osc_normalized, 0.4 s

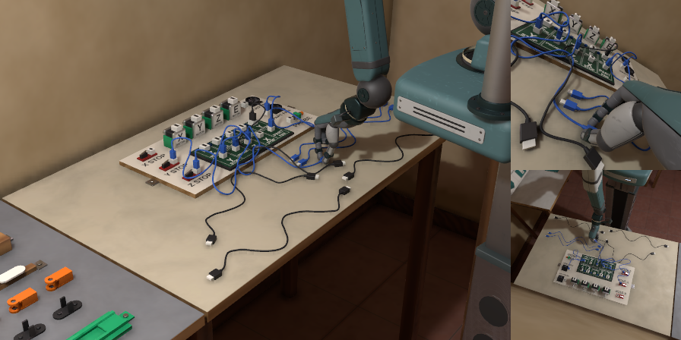R 458 31 17, 3 14 -99, 99 -16 1, 2, tips 17 34 124, 16 57 125, 6 46 63. Base. Camera -654 1175 867, 67 -56 -49, -64 -76 -1

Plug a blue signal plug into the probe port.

[-0.004, -0.001, 0.106, -0.006, -0.001, -0.005, 1.00, -0.004, -0.046, 0.018, -0.004, 0.034, 0.014, 0.000, -0.006, 0.007, 0.000, 0.000, 0.000]
